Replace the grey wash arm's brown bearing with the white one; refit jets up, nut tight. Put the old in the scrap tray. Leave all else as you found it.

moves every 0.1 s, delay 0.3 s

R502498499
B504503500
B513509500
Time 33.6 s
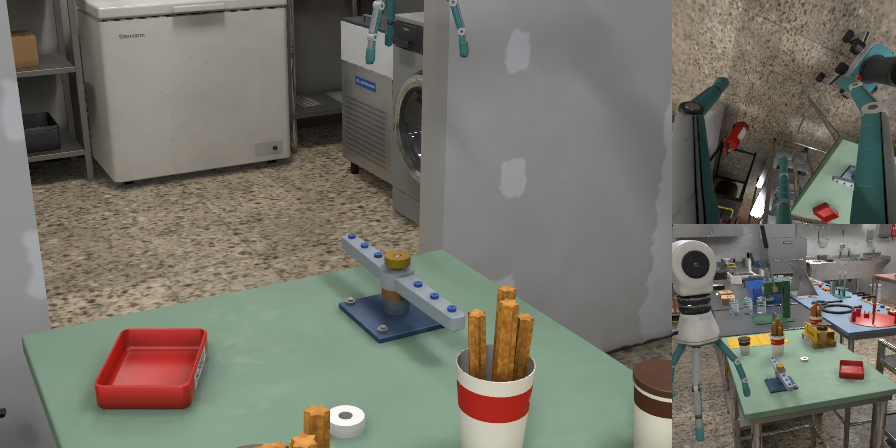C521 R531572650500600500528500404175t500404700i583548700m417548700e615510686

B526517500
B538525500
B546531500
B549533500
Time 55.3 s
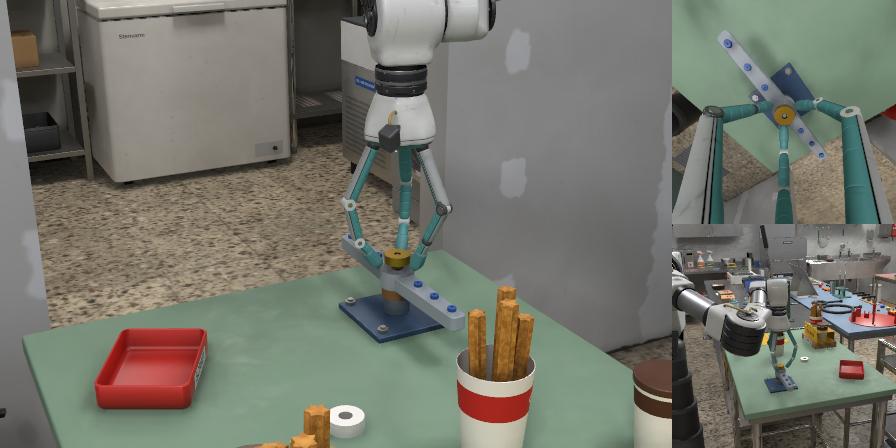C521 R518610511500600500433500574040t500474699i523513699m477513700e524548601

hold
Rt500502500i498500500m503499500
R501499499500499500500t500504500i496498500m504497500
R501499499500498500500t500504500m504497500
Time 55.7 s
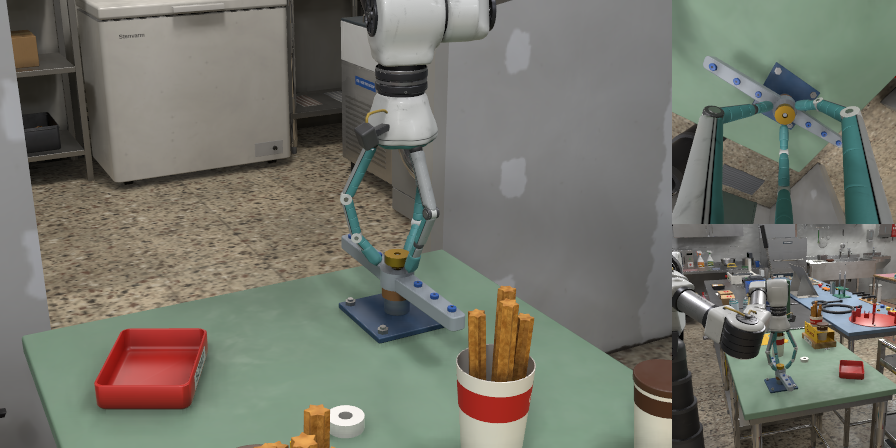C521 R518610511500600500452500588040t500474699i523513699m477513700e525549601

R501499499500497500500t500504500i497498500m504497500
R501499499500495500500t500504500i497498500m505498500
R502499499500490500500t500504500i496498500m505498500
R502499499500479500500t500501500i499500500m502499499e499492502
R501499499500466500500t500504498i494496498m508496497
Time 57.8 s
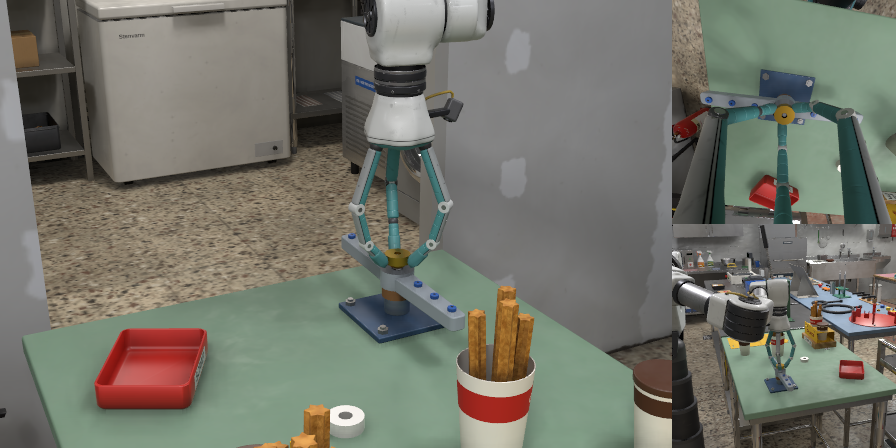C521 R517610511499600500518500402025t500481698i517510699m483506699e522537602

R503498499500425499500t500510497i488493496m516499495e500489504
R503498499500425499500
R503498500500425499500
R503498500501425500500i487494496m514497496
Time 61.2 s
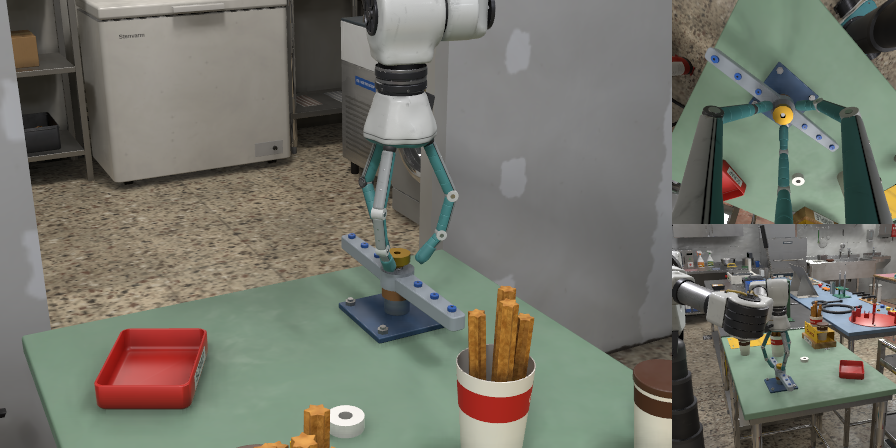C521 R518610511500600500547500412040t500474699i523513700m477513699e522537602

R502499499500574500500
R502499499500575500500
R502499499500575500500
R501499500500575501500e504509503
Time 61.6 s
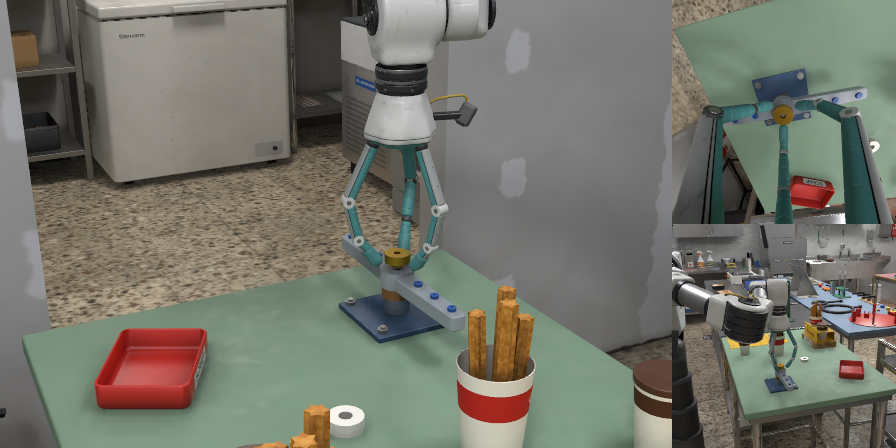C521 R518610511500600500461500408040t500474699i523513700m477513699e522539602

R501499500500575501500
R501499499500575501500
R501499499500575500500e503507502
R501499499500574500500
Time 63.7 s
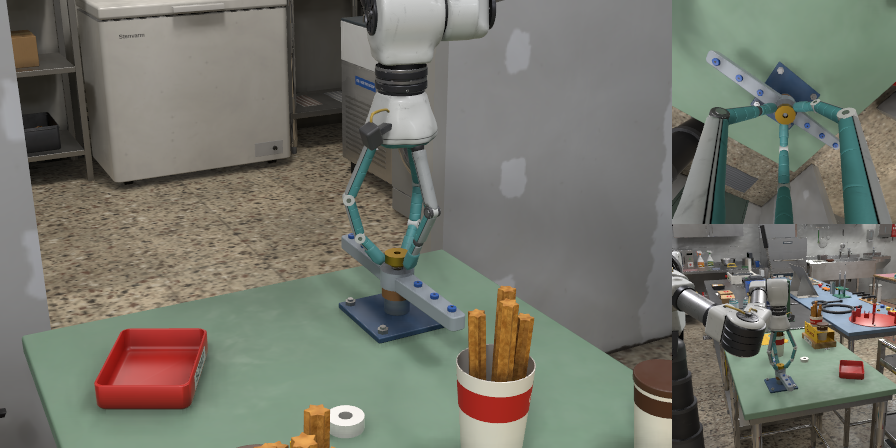C521 R518609511500600500444500583028t500481700i519511699m482510700e524548601

R502499499500429500500i491491497m512498497
R501499499500426500500
R501499499500426500500
R501499499500425500500t500507498i490490496m514498496
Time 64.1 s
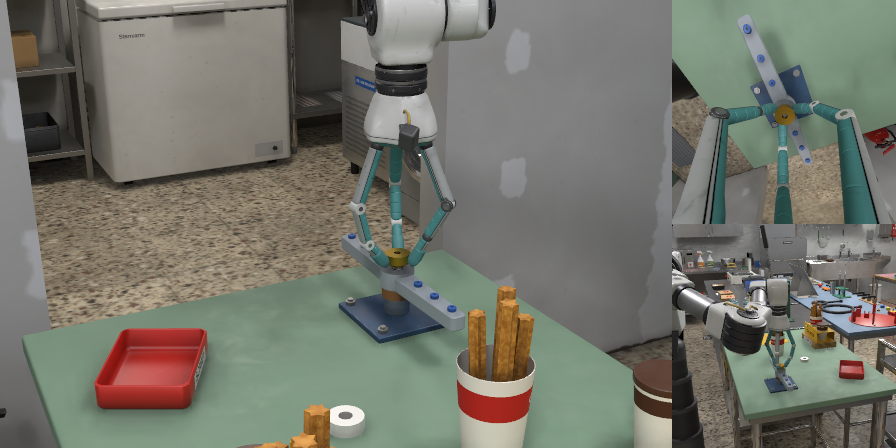C521 R518610511500600500407500536026t500482699i516511699m482508699e524546601

R501499498500425500500t500508497i488489495m515498495
R502499498500425500500t500510497i487489495m517497495e499490503
R502499498501425500500
R502498498501425500500m516498495
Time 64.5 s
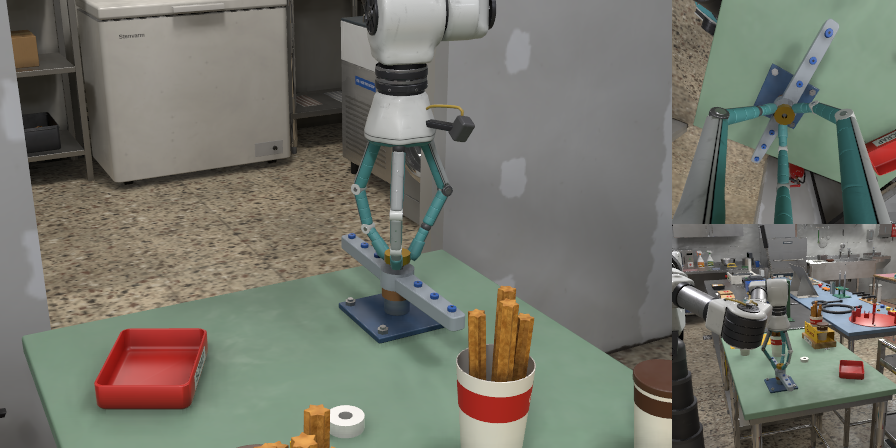C521 R518609511500600500413500450026t500481699i516510699m482508699e523542602

R502498498501425499500
R502498498500425499500e499489503
R503499498500425499500
R503499498500425500500
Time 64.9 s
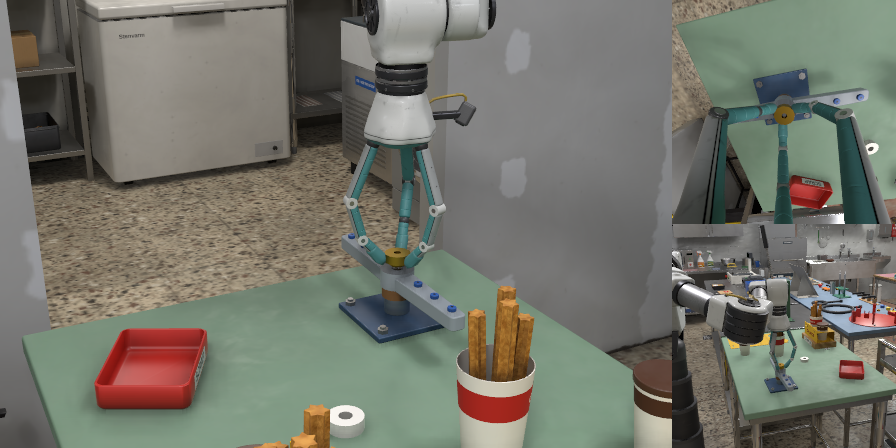C521 R518609511499600501485501401025t500481699i516510699m483508699e522539602

R503499498500425500500m516499496
R503498498500425500500e500490503
R503498499500425500500
R503499499500425500500
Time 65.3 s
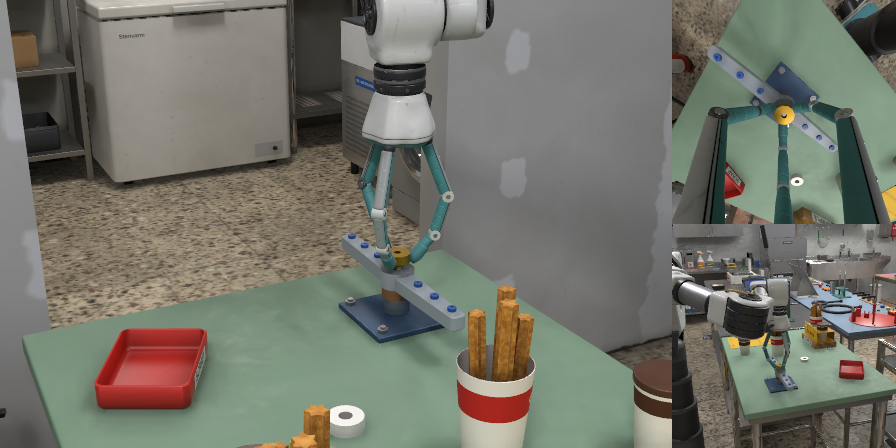C521 R517609511500600500567500426025t500481699i517509699m483508699e521536602

R503499499501425500500
R503499499501425500500
R503499499501425500500e500492504
R502499500500425499500
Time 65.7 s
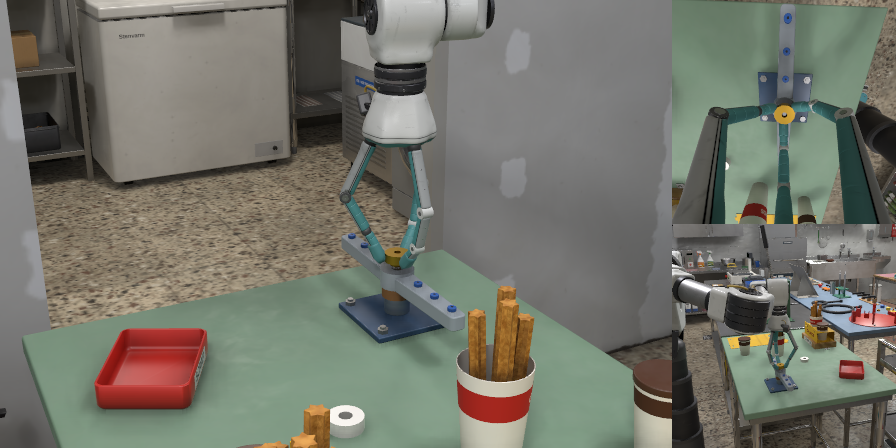C521 R518609511500600500600500507025t500481699i518509699m484509699e521533602

R502499500500425499500t500509498i486493496m511498497
R502499500500430500500t500510497i484492495m512497496
R502499500500450500500t500506498i488494496m508499497
R501499500500474500500t500507498i487493496m510498497
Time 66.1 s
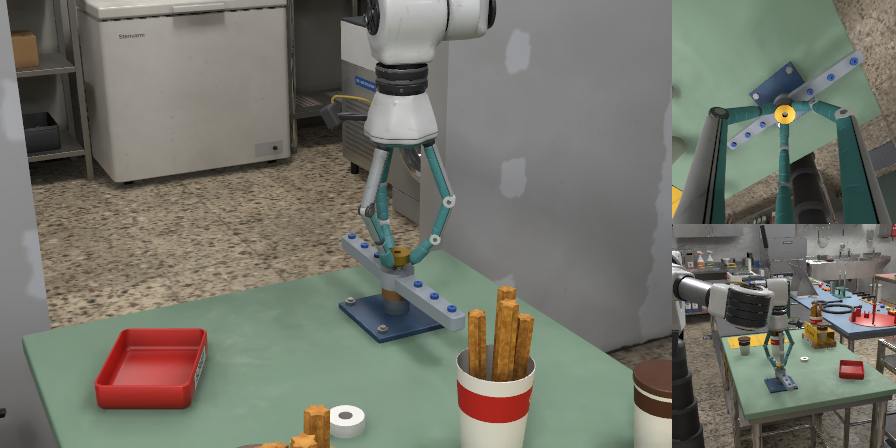C521 R518609511500600501557500582025t500481699i519509700m485509699e520530601

Rt500506499i488494497m509499498
Rt500506498i487493496
hold
Rt500505499i490494497m508499498
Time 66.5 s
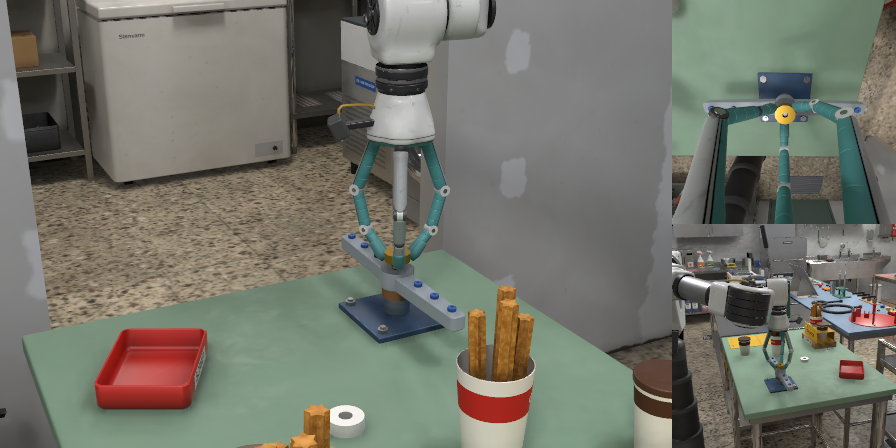C521 R518609511500600501506500600026t500482699i518510700m484510699e520529601

R501499499500504500500t500502500i497498499m503499499
R501499499500510500500t500499500i501500500m499500500e501499504
R501499499500522500500t500499500i501501500m499501500
R501499500500535500500t500498500i501501500m498501500
R502499500500550501500t500498500i502502500m498501500
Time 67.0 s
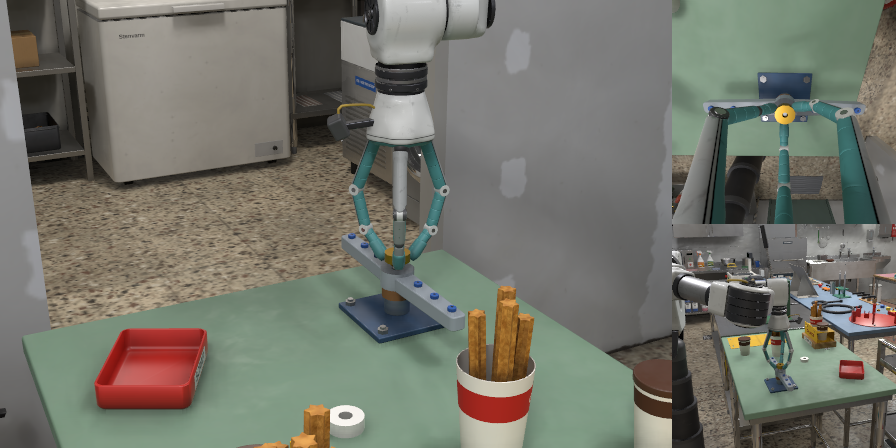C521 R518609511500600501508500600027t500481699i519510700m484510699e520529601

R502499499500560501500t500495500i504503500m496502500e502504504
R502499499500566501500i503502500m496502500
R501499499500568500500
R501499499500569500500t500499500i499500499m498501500
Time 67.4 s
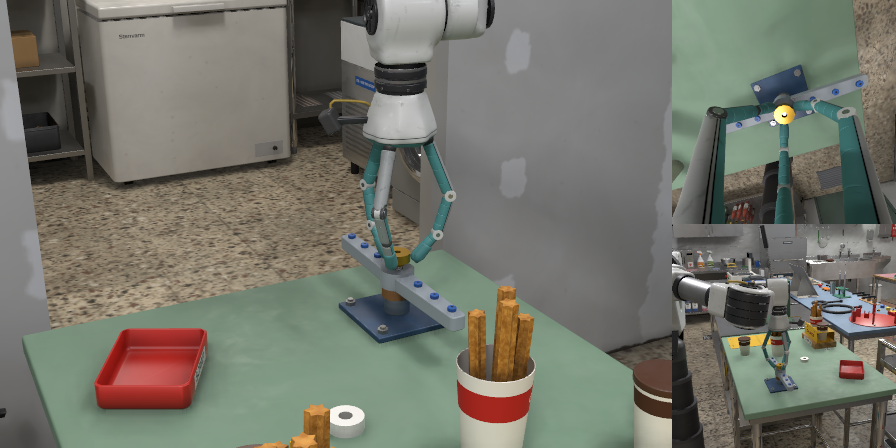C521 R518609511500600500550500587033t500478699i521511700m481511699e521530602

R501499499500569500500
R501499499500569500500e502506503
R502499499500569500500
R501498499500569501500
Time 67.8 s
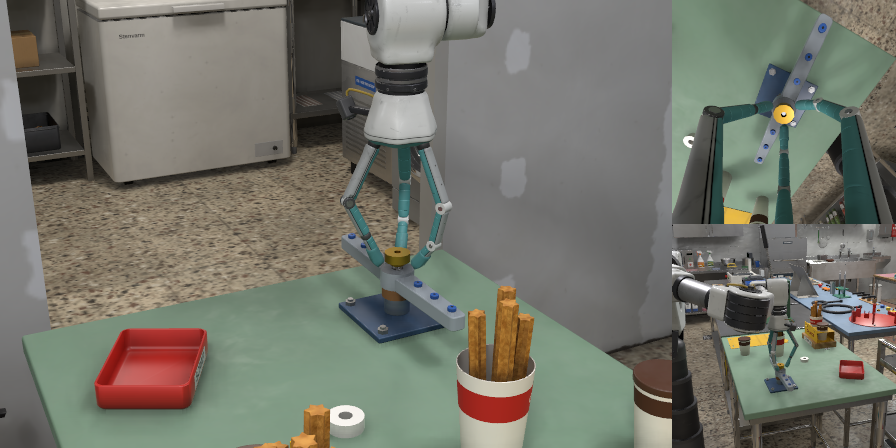C521 R518609511500600500597500523039t500474699i523513699m478513699e521532602

R502499499500569501500
R501499499500569500500
R501499499500569500500e503507504
R501499500500569500500
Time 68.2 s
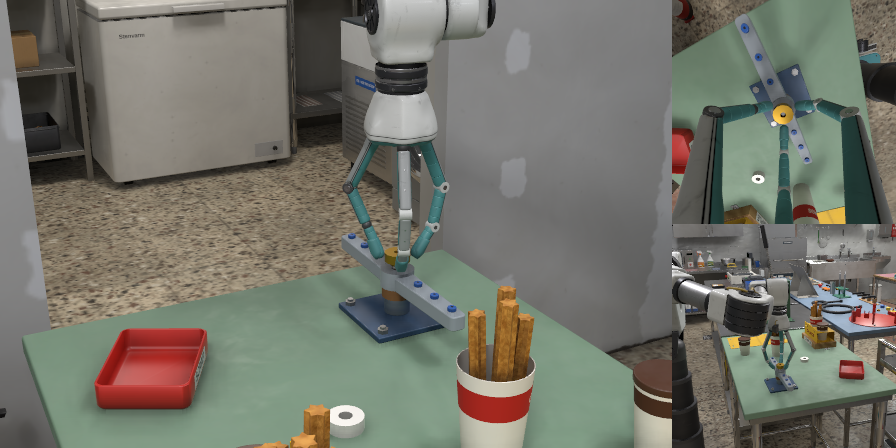C521 R518609511500600500583501444039t500474699i522513699m477513699e521534602

R502499499500569500500
R502499499500569500500e503507503
R501499499500565501500
R501499500500546501500
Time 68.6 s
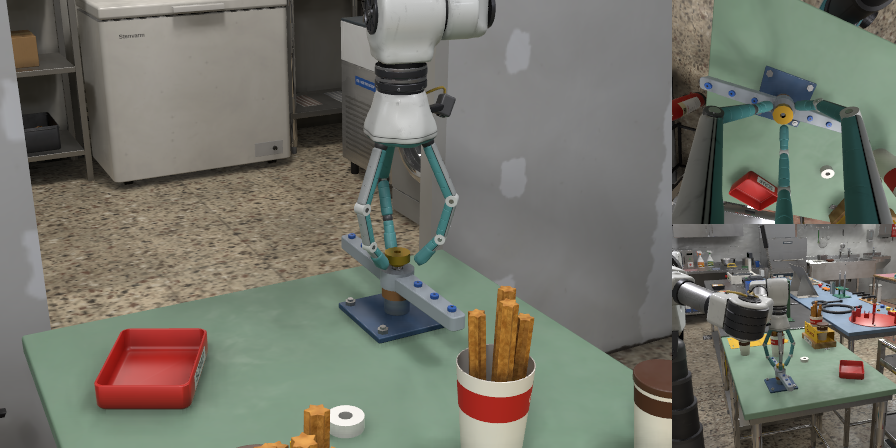C521 R518609511500600500515500401039t500474699i522513699m477513699e522537602

R501499500500524500500
hold
R501499499
hold
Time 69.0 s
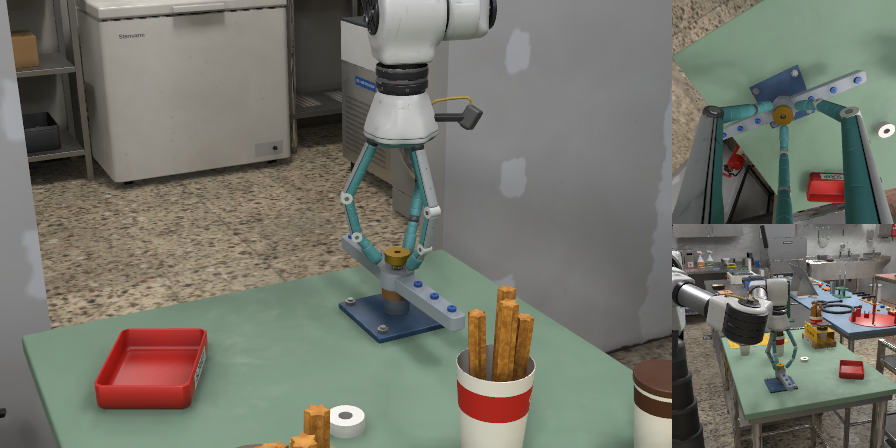C521 R518609511499600501449500414039t500474699i522513699m477513699e522540601

Rt500502500i498499500m502499500
Rt500504500i496498500m504498500
Rt500504500m504498500
R501499499500498501500t500504500i496498500m504498500
R501499499500497501500t500504500i497498500m504497500
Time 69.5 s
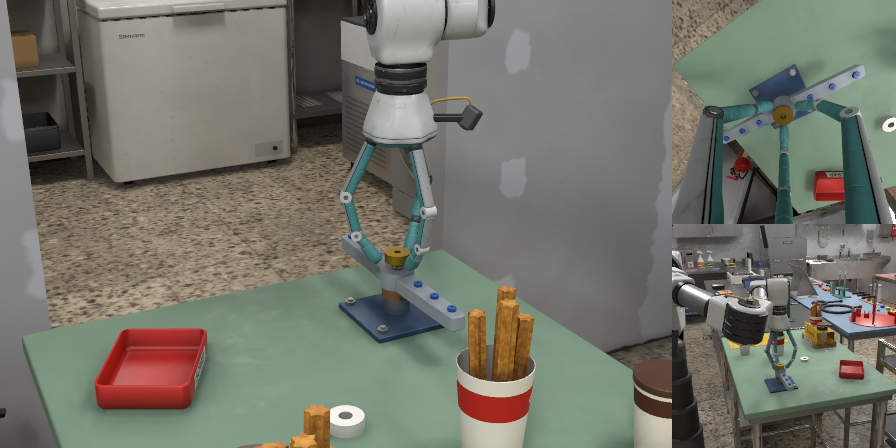C521 R518609511500600500446500416039t500474699i522512699m478513699e522540602

R502499499500494500500t500504500i497498500m500499500
R502499500500490500500t500499500i497498500m499500500
R501499499500479500500t500502500i499499500m503498499
R501499500500467500500t500506498i495496498m510495497
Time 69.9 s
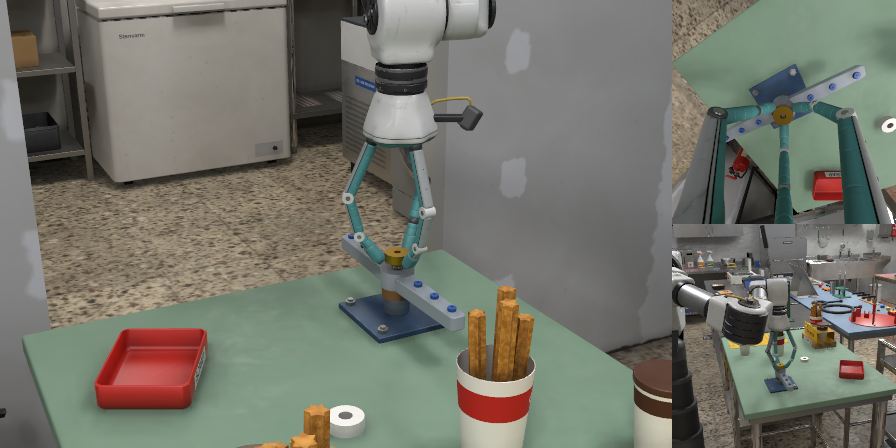C521 R518609511499600500448500415029t500479699i517510699m481511700e522540602

R501499500501452500500t500507498i493495497e499492503
R501499500501441500500t500508498i492494497
R501498499501434500500t500508498i491494497m509494497
R501498499500432500500
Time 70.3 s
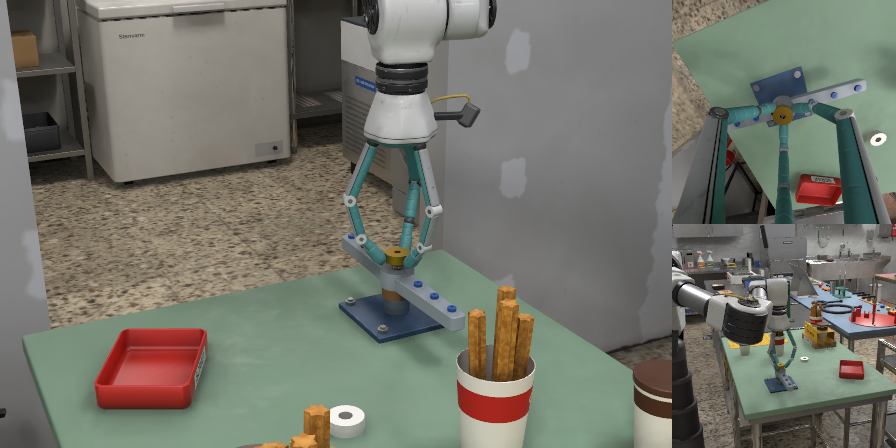C521 R518609511500600500467500405027t500480700i516510699m482510699e522539602

R501499499500431500500
R501499499500431500500i491493496m510495497e500490503
R501499498500431500500t500510497i490492496m511494497
R501498498500431500500t500511497i488491496m512493496
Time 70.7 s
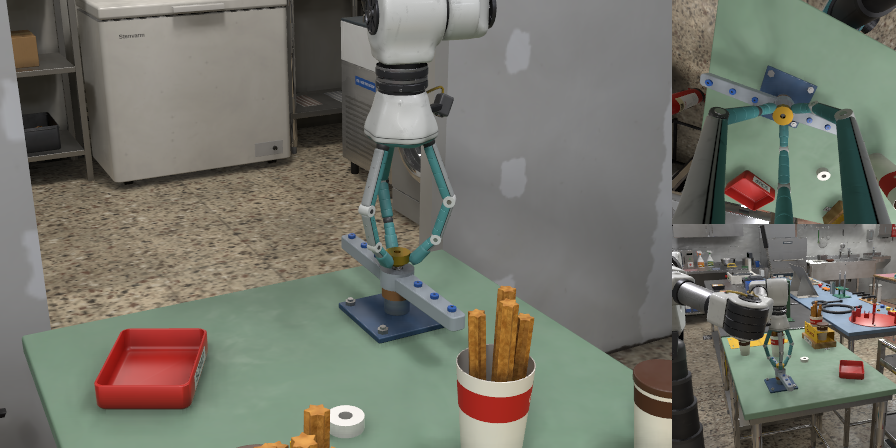C521 R518609511500600501540501408026t500480699i515510699m483510699e522537602

R501499498500431500500i487491495m512492496
R501498498500431500500
R502498498501431500500m511492496
R502497498500431500500e499489500
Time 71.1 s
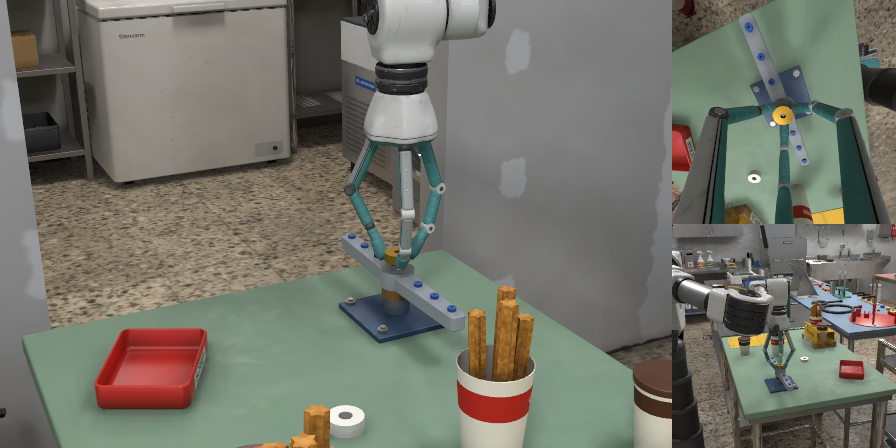C521 R518609511500600500594500467025t500480699i516509699m484510699e521534602

R502497497500431500500
R502496497500431500500
R503496498500430500500
R503496497500434500500
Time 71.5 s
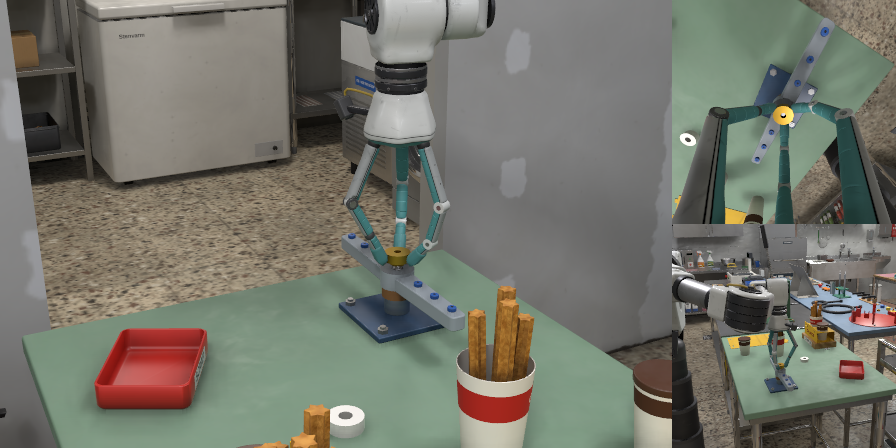C521 R518609511500600501589500547025t500480699i516509699m484510699e521531602

R503497498500454500500
R502498498500476500500i487492495m510490496
hold
hold
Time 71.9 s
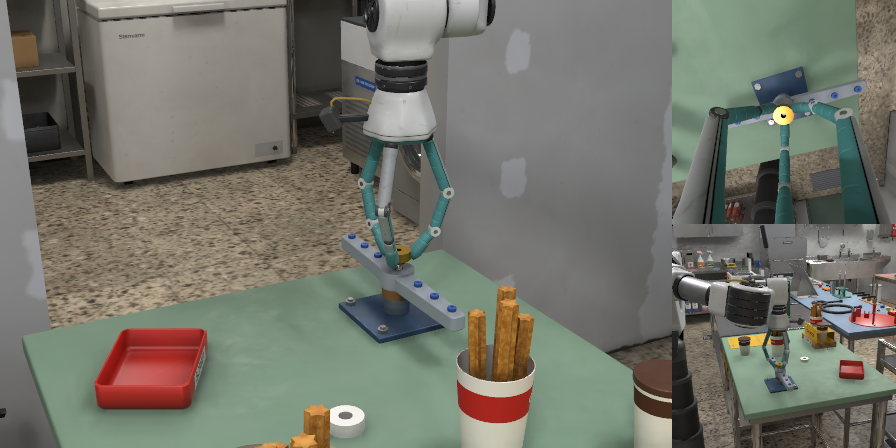C521 R518608511499600501526500597025t500481699i516509699m484511699e520528601

Ri486491495
R503498498
R503495498
R503492498
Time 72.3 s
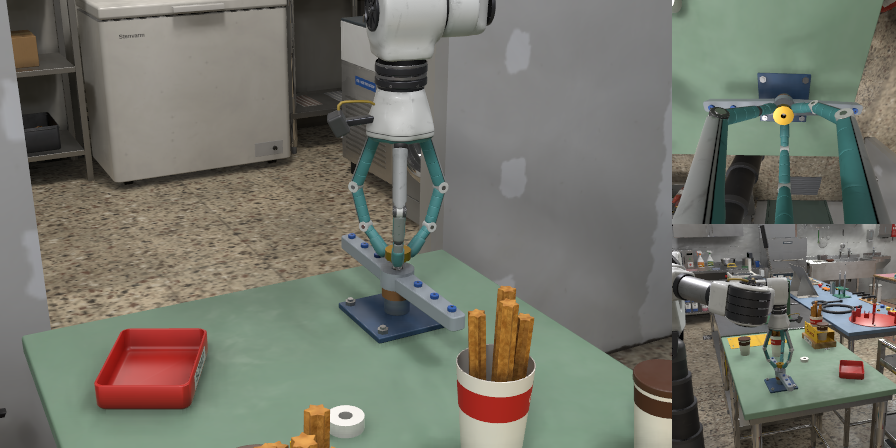C521 R518608511499600501505500600025t500481699i516510699m484511699e520528601

R503488498
R502486498
R498484498500502500500
R491484499500504500500t501508498i491494497m506493498
R480488500500507499500t501508498
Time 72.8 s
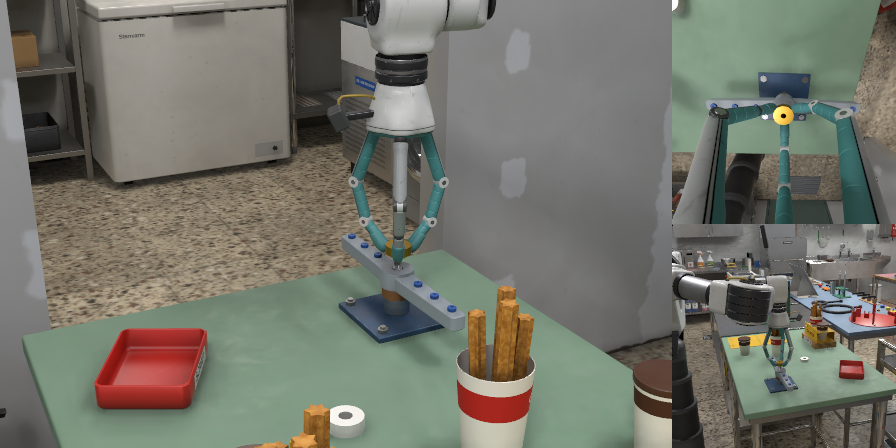C521 R518606511499600500505500600025t500481699i515509699m483510699e520527601

R468493499500511500500t501509497i490493496m508492497
R456500499500516500500t501511497i489492496m511492496e499498498
R447507498500520500500t501512496i488491495m512491495e497500493
R442513499500522500500t501512496
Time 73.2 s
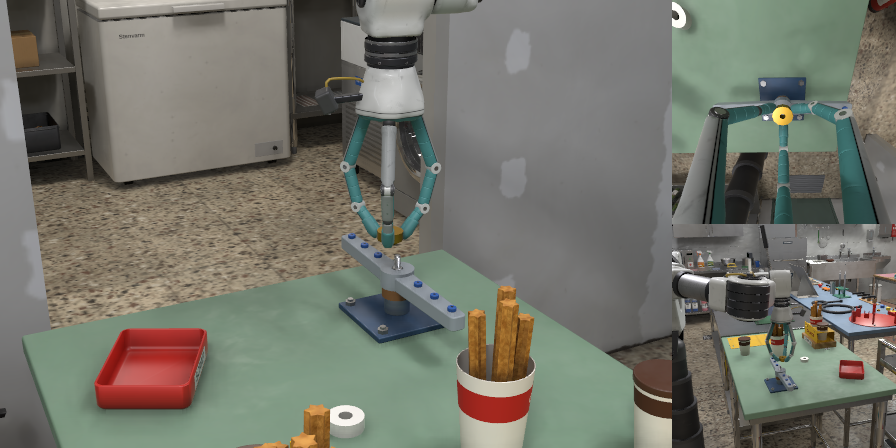C521 R513602511500600500510500599026t500480699i515510699m482509700e520525601

R441517499500523501500t501511496
R442521499500523501500t501511497i489491496m512492496
R443524498500523501500
R447529498500522501500
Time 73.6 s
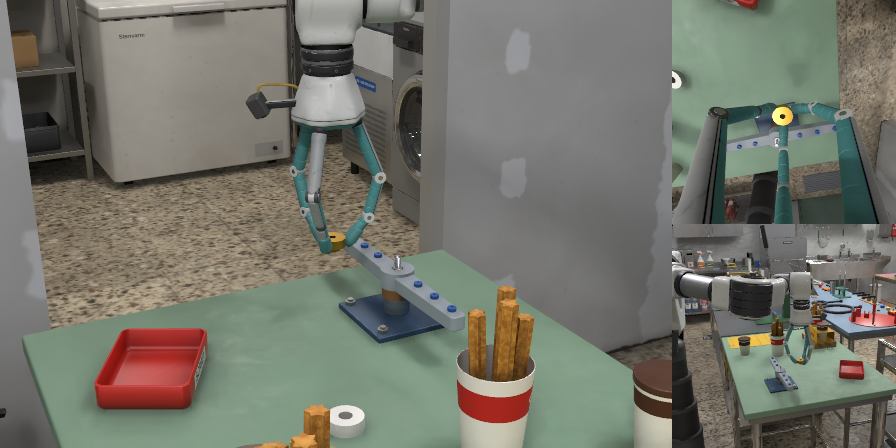C521 R495605511501600500533499594025t500480699i515510699m482509699e519524599

R452532499500521501500
R464533499500516502500
R476531499500511502500e497513485
R488525499500506502500
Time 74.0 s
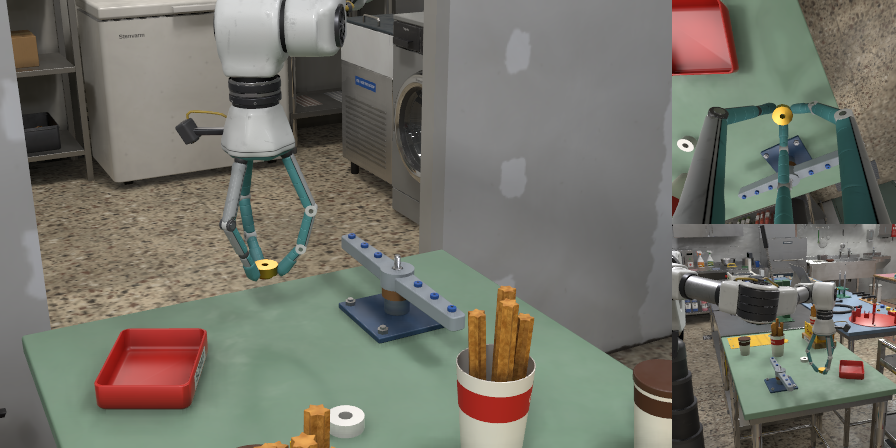C521 R475614510501600500558499582025t500480699i515509699m483509699e516529592

R496518500500503501500
R500511500t501508498i493493497m507495498
R502506499
Rt501509497
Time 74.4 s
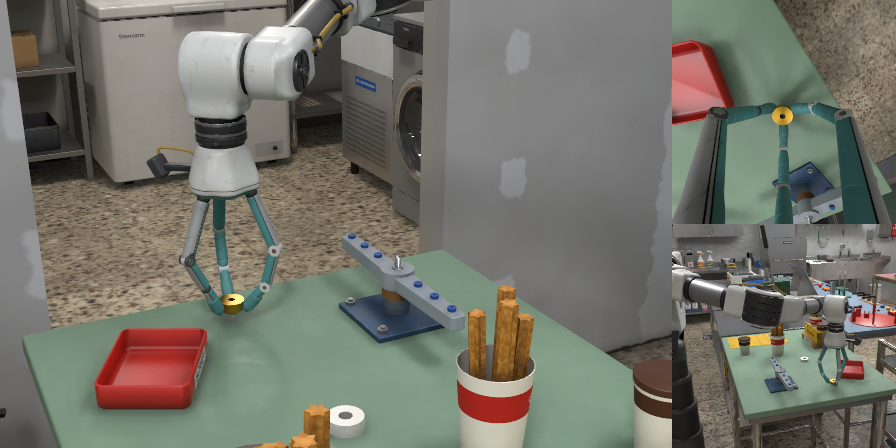C521 R466625510500600500568500573025t500480699i515509699m483509699e515534586

Rt501510497i491493497m508493497
Rt501511497i490492496m510492496
Rt501512497i488491496m512491496
R501499500t501512497
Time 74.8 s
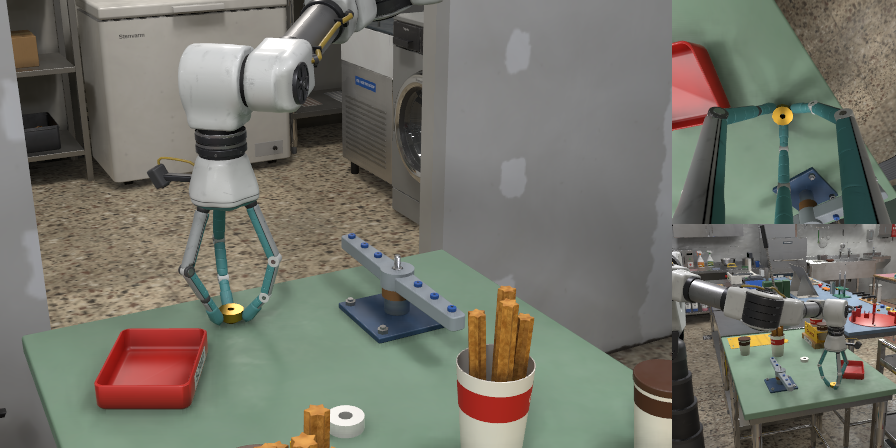C521 R466627510500600500568500573026t500480699i515509699m483510700e515535586

Rt501511497m511492496
Rt501511497
Rt500506498i494495498m505496498
Rt500501500i500501500m500500501
R501496499t500499500i501501500m499500500
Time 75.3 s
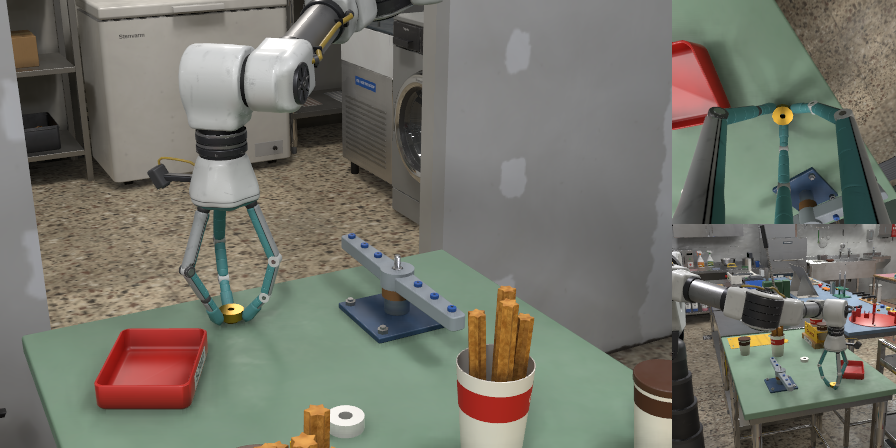C521 R466627510500600500568500573025t500480699i515509699m483509699e515535586

R502493499t500499500i501501500m499501500
R501488499t500498500i502500500m498501500
R501483499t500497500i502501500m498501500
R504477500500501500500t500492500i508504500m493504500
R509473500500502500500t500487500i513507500m489507500
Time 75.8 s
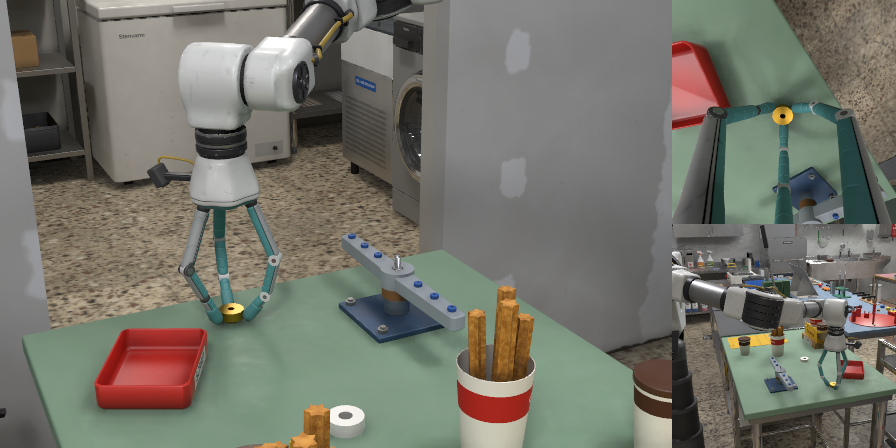C521 R466626510500600500568500573029t500478699i517511699m481511700e515535586

R520469500500505500500m490506500
R533467500500508500500i507504500
R545468500500510500500
R554470501500512500500e507487523
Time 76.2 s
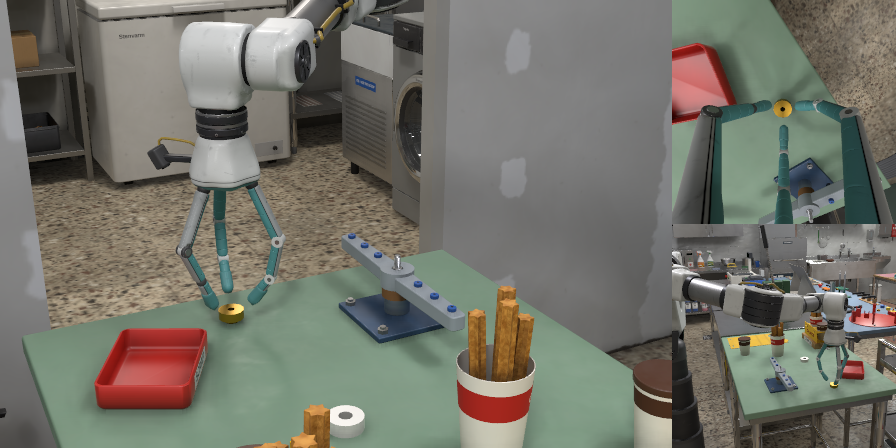C521 R467620510500600500569500573047t500469699i525515699m474515700e515532587

R559475501501512500500
R562479501501512499500
R563483501500512499500
R564487501500512499500
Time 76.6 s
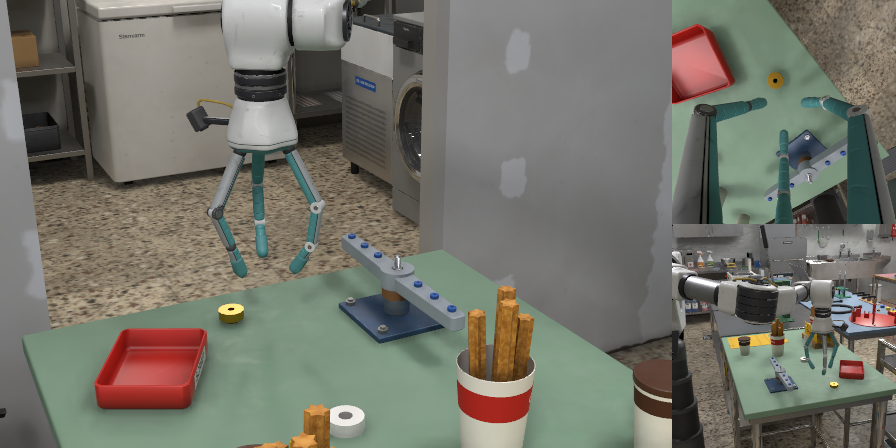C521 R480609510499600500576501565060t500464699i531518699m469518700e517528594

R560492501500512499500
R554498501500510499500e504500508
R542504500500508499500
R529510500
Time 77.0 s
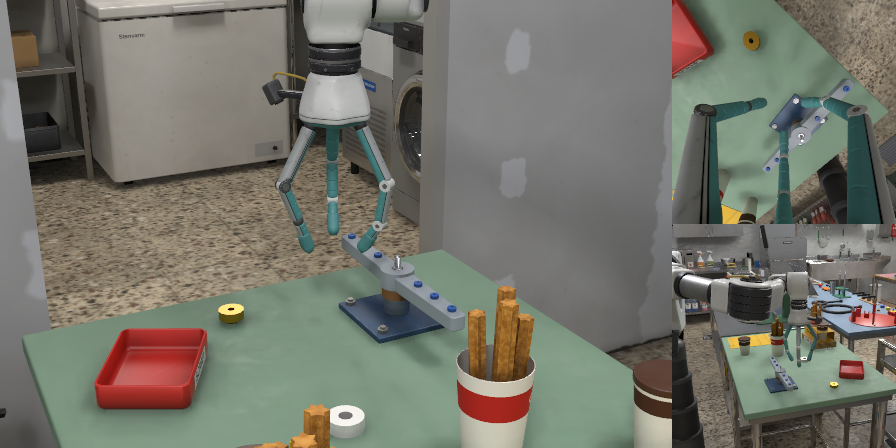C521 R501603511499600500585501553060t500464699i532518699m469518700e520526601

R517516499
R509524499
R504527499
R502525500
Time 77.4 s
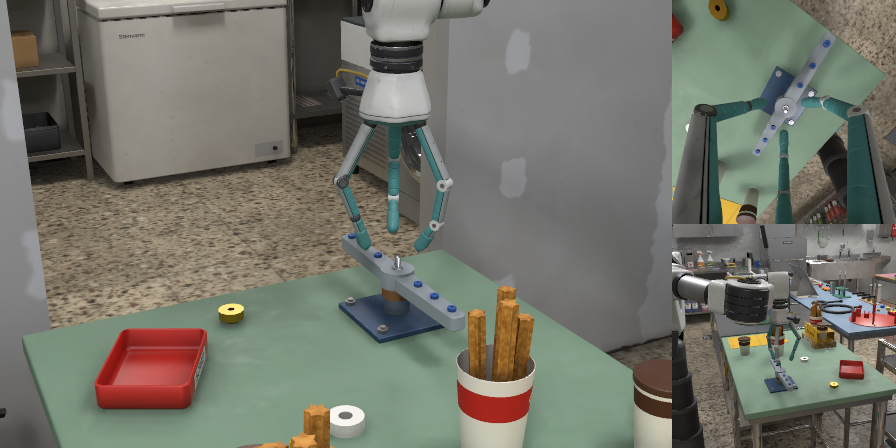C521 R517604511499600500590501544060t500464699i532518699m469518700e520527602

R501518500
R501510499
R501505499
hold
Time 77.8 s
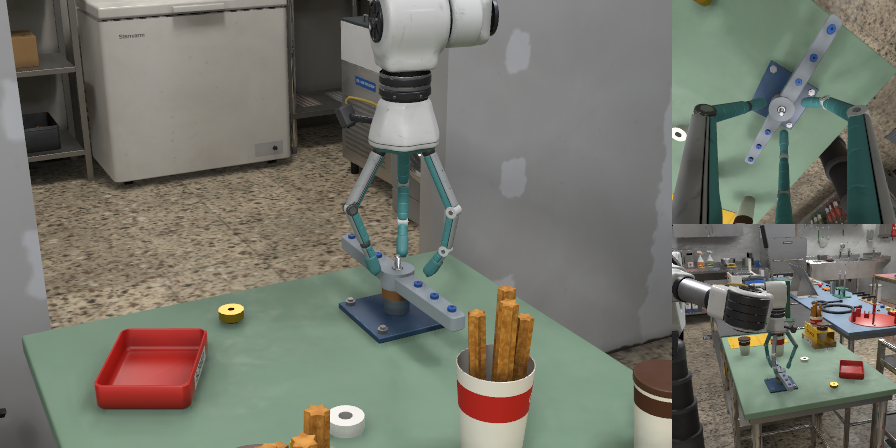C521 R519613511500600500590500543060t500464699i532518699m469518700e521532602

hold
hold
Rt500503500i498499500m503498500
Rt500505500i496498500m505497500
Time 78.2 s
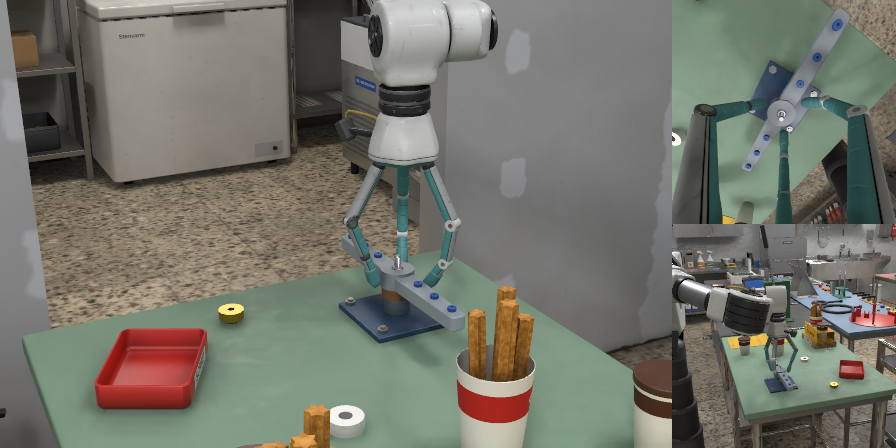C521 R519616511500600500590500544060t500464699i532518699m469518700e521534602

Ri496498500
Rt500505500i496497500m505497499
Rt500505500i496497500m505497499
Rt500505500i496497500m505497500
Rt500499500i499500500m500500501
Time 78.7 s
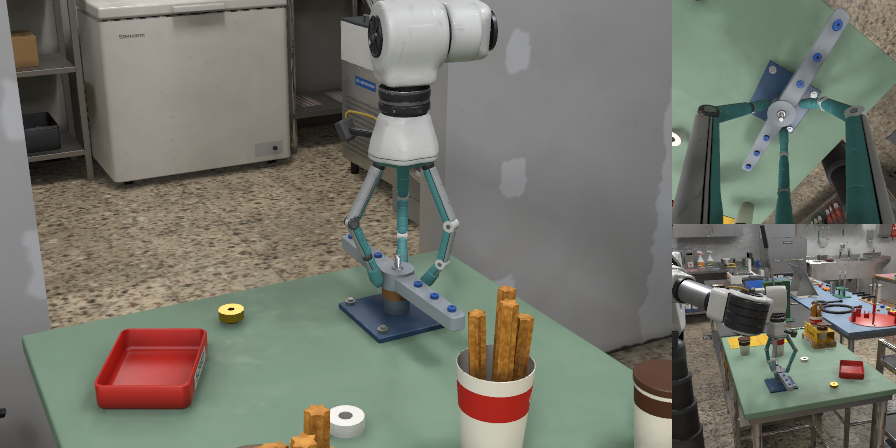C521 R519616511500600500590500544051t500468699i528516699m473515700e521534602

Rt500505498i494496498m505497498
Rt500511497i488492496m512492496
Rt500516496i484489495m516490494
R501498499i487490496m512491496
R501493499t500517496i490489497m509490497
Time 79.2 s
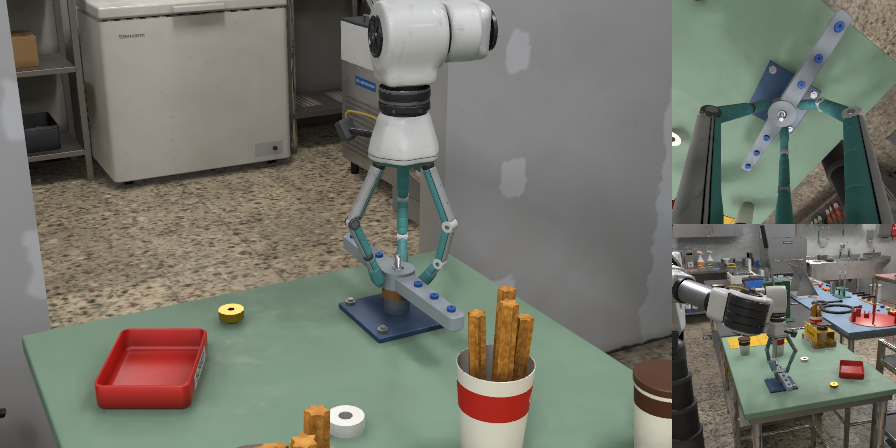C521 R519616511500600500590500544044t500470699i525515699m477514700e521534602

R501487499i490488497m508490497
R502480499t500515496i491487496m508489497
R502476500
R501473499
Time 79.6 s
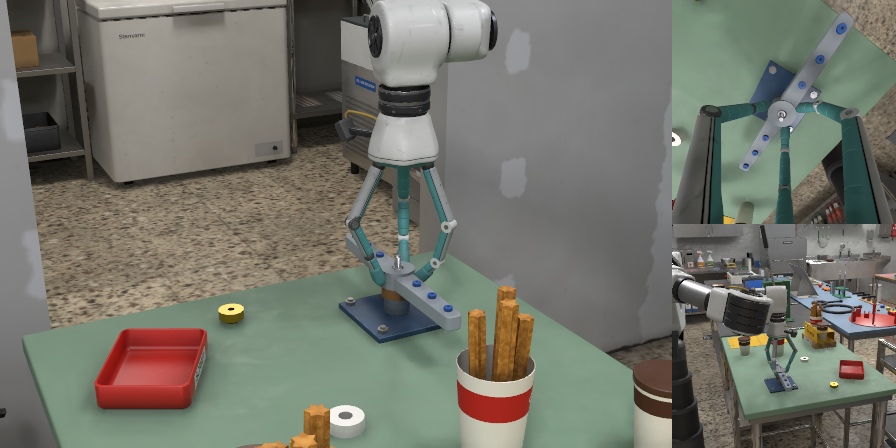C521 R519615511500600500590500543036t500472699i520514698m483512698e521534602

R500472499i492486496m507489497
R498474497
R493478495
R485487491
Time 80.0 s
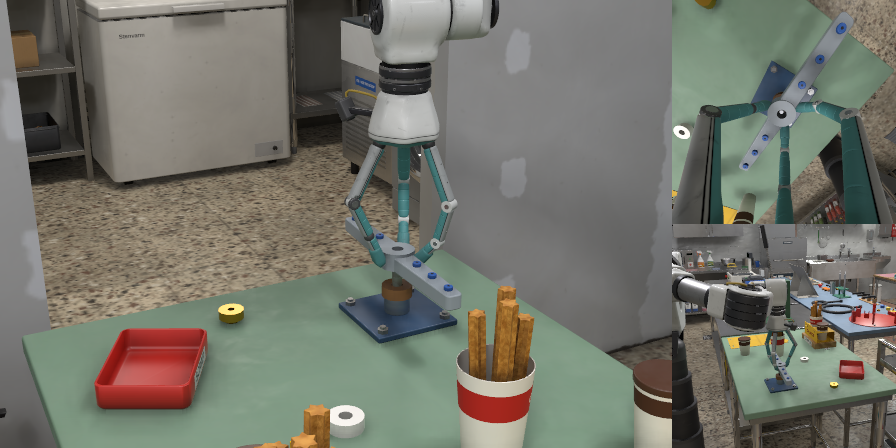C521 R519608512500600500590500543036t500471699i520513698m482512698e521530602

R475496487i493487496m505489497
R465510482500501500500e493502483
R459523480
R460536480i494486497m504489498
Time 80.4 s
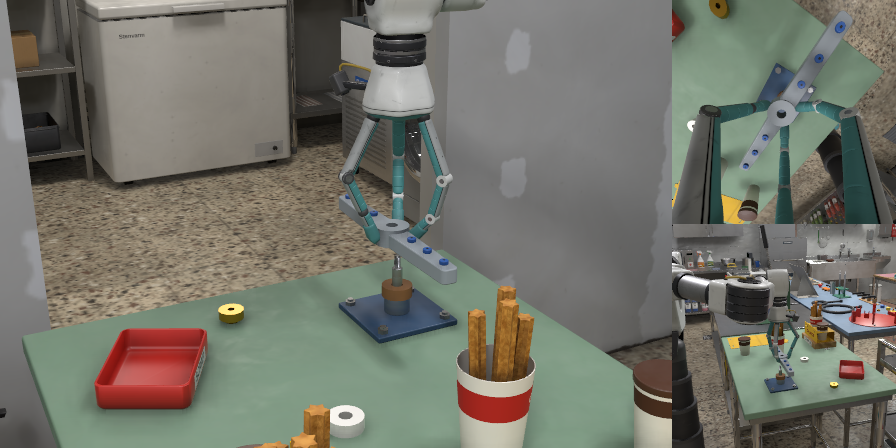C521 R516601510500600500590500544036t500471699i520513698m483511698e520526601

R465543482
R475546487
R485543492
R494534496
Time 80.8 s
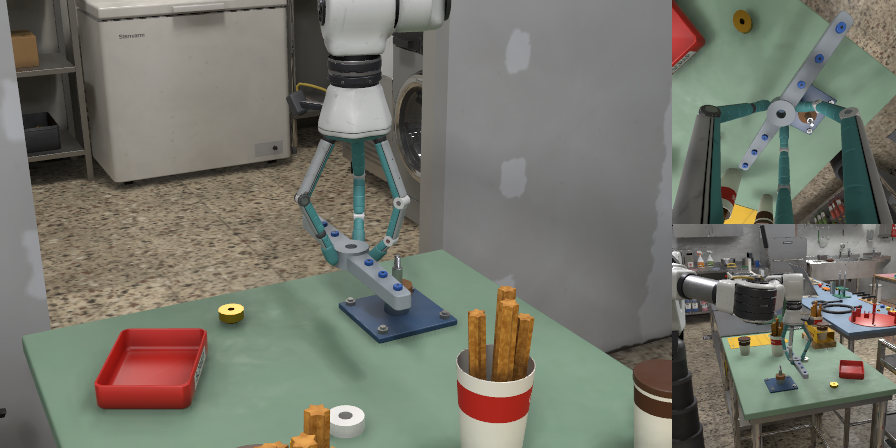C521 R503607504501600500590499543036t500470699i520512698m482511698e517529594

R499523499
R500512499
R501507499
R501502499i494487497m503489497
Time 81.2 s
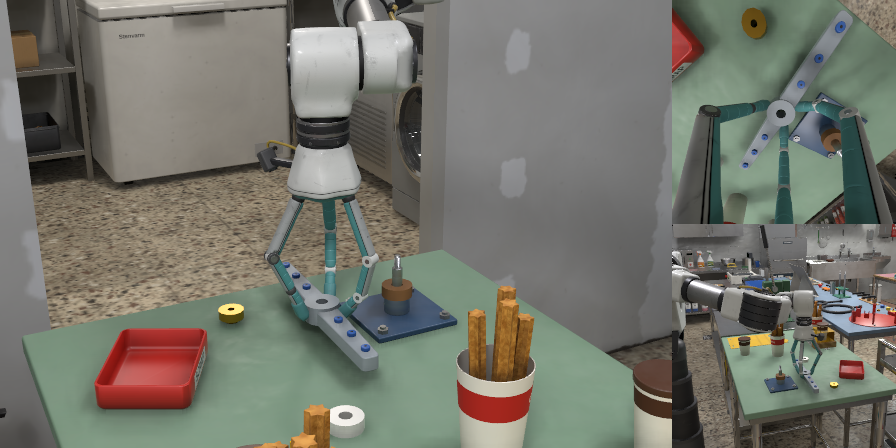C521 R496623501501600500590499543037t500470699i520512698m482510698e516536589

hold
hold
hold
Rt500513497i495491498m503492498
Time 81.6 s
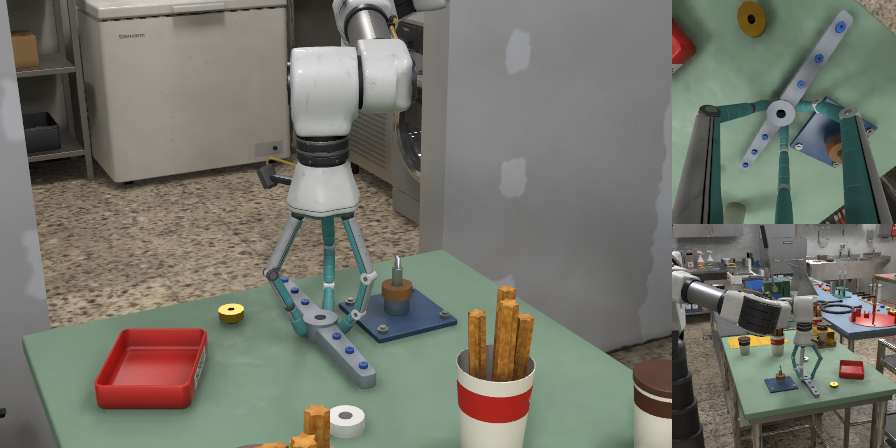C521 R495627500500600500590500543037t500470699i520512698m482510698e517538588

Rt500504499i499497499m501497499
R501494499t500499500i501500500m499500500
R501488499t500499500i501500500m499501500
R501480499t500499500i502501500m498501500
R502473500t500499500i503501500m497501500
R506466502t500497500i503502500m497501500e499481507
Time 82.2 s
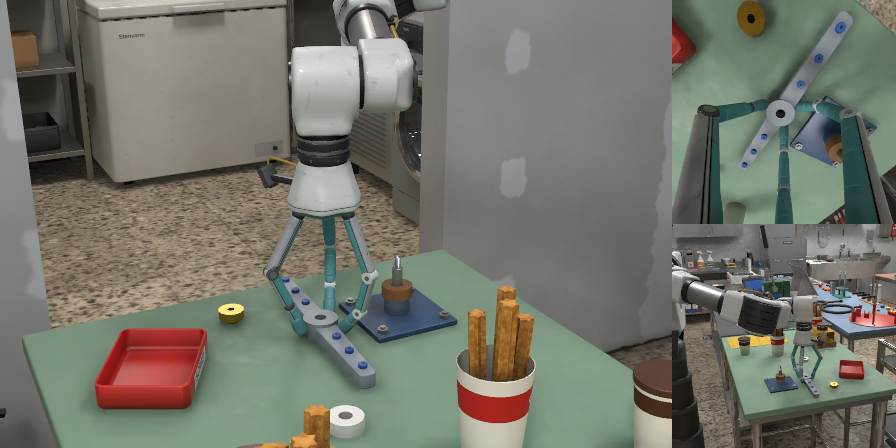C521 R496626500500600500590500543039t500468699i520513698m481511698e517538588

R512460504t500498500i505503501m493504501
R523457510t500501500i505502501m493504501
R534458515
R542466519t500501500i502501500
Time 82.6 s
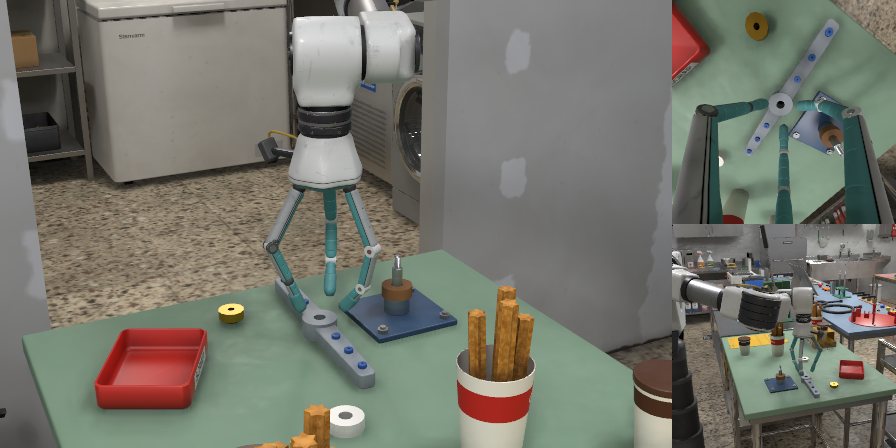C521 R496617501500600500590501543046t500466699i524515699m478512698e516534589

R544475520m499501500
R539489517
R531500513
R520514508
